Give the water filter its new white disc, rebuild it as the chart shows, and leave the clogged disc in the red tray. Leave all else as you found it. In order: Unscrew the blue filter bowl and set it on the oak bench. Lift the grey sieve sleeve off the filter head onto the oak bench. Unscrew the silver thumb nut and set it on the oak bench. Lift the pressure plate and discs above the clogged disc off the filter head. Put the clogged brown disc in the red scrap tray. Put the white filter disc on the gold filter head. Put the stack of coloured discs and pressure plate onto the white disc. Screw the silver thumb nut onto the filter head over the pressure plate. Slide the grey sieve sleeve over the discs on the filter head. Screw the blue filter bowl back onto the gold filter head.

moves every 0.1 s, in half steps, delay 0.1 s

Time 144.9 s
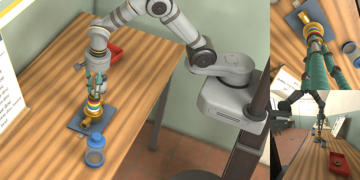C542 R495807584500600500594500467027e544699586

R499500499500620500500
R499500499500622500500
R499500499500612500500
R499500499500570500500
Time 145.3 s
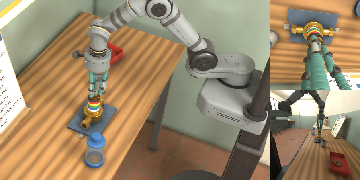C542 R496807583500600500533500406027e544699584

hold
R499500499500504500500
hold
hold
R499500499500496500512
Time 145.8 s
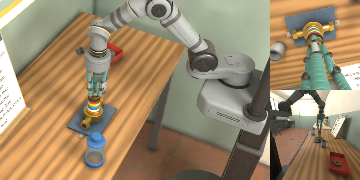C542 R496807583500600500513500401027e544699583

R499500499500486500500
R500500500500448500500
R500500500500410500500
R500500503499388499500
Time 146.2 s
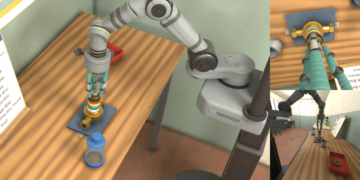C542 R495807583500600500539500408040e544699583

R500500503499384499500
R500500500499380501500
R500500500499380501500
R500500500500382500500
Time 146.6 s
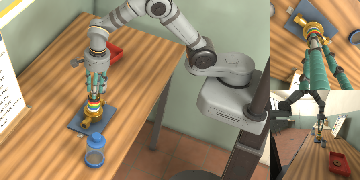C542 R495807583500600500596500471039e544699586

R500500500500380500500
R500500500500380500500
R501500501500380500500
R500500500499380499500
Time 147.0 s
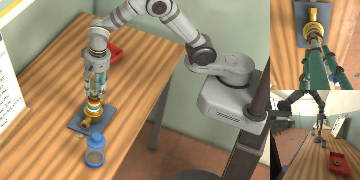C542 R495807583500600500583500556039e544699588

R500500500499380499500
R500500500500380500500
R500500500500380500500
R500500500500382500500
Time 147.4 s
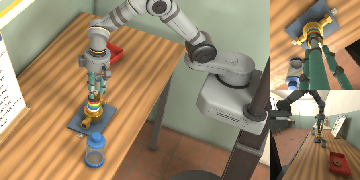C542 R495807583500600500519500598040e544700589

R500500500499382499500
R500500500499380499500
R500500500500380500500
R500500500499380501500
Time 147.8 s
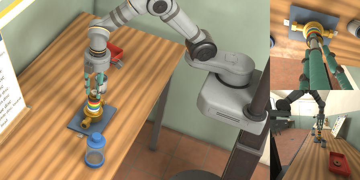C542 R495807583500600500428500569039e544701591

R500500500500378500500
R499500501500380500500
R499500501500382500500
R500500500500380500500
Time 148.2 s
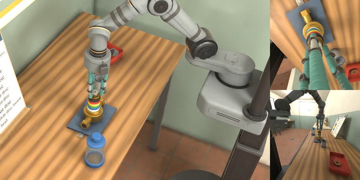C542 R495807583500600500400500498039e544701592

R500500500500380500500
R500500500500380500500
R500500500500388500500
R500500500500428500500
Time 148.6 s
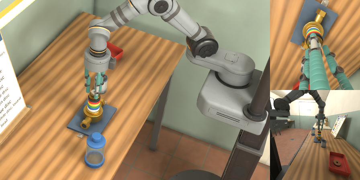C542 R495807583500600500439500421039e545702594

hold
hold
hold
R500500500500504500479
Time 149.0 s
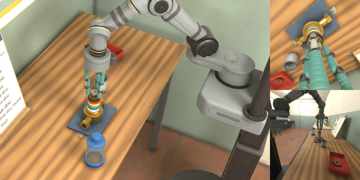C542 R495807583500600500467500406040e545702594

R500500500500512500500
R500500500500544500500
R500500500500580500500
R499500499500598500500
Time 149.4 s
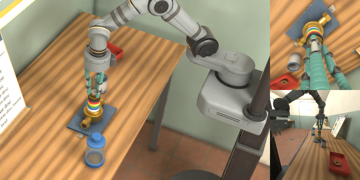C542 R495807584500600500453500412029e545702594

R499500499500604500500
R499500499500606500500
R499500499500606500500
R499500499500606500500
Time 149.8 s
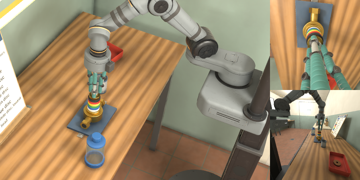C542 R495807583500600500405500468027e544702593

R499500499500606500500
R499500499500606500500
R499500499500606500500
R500500500500606500500
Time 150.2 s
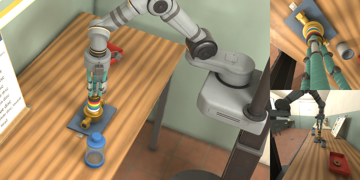C542 R495807583500600500410500544027e544701592

R500500500500606500500
R499500501500606500500
R499500501500604500500
R500500500500594500500
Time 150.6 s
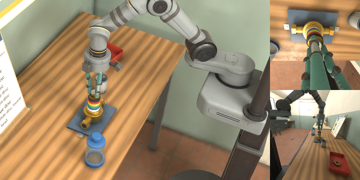C542 R495807583500600500478500597027e544700590

R500500500500584500500
R500500500500492500500
hold
R500500500500482500500
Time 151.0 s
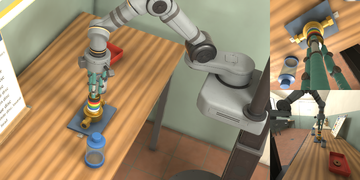C542 R495807583500600500501500600027e544700590

hold
hold
R500500500500548500500
R500500500500588500500
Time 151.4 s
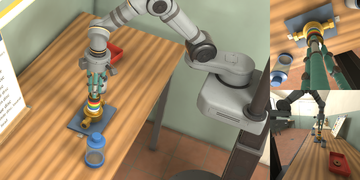C542 R495807583500600500504500600027e544700590

R500500500500570500500
hold
R501500499
hold
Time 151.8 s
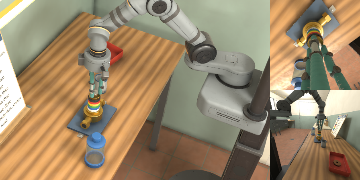C542 R495807584500600500541500591027e544700589

R501500499500502500515
hold
hold
hold
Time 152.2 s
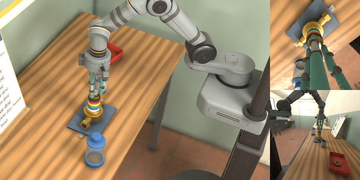C542 R496807583500600500542500591034e544700589

hold
hold
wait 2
R500482500500486500534
R499466504500470500500
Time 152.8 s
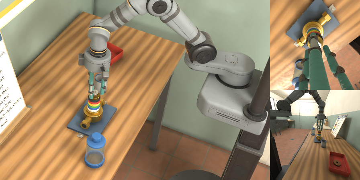C542 R495807583500600500542500591042e544700589

R503456524500462500500
R507458549500462500500
R508472577499464499500
R511488599499464499500
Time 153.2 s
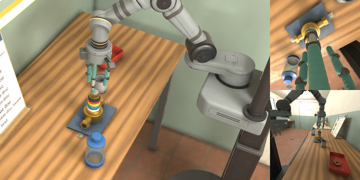C542 R496798590499600500515500599071e548696596

R512504606500464500500
R512514603500462500500
R511528599501462499500
R510544596501462499500
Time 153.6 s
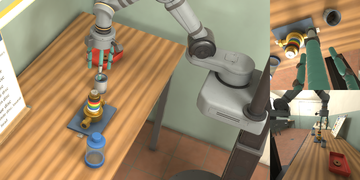C542 R499799613500600499487501599076e549696610

R510562582500464500500
R507572563500464500500
R505568537501462501500
R502552515501466501500
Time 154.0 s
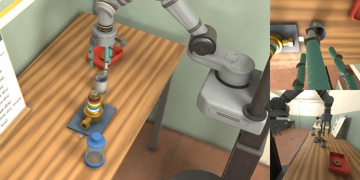C542 R501811628501600499463501593076e546702619

R502528504501478501500
R499508501
hold
hold
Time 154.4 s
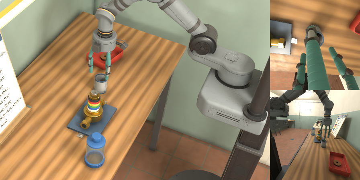C542 R501818630500600500448500585076e544705621

R501530499500488500500
R501558499500472500500
R500562500500466500500
R499546501500470500500
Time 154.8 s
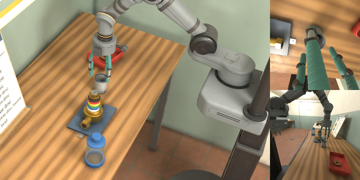C542 R501824630500600500440500580076e541709621

R500524500500482500500
R501508499
hold
hold
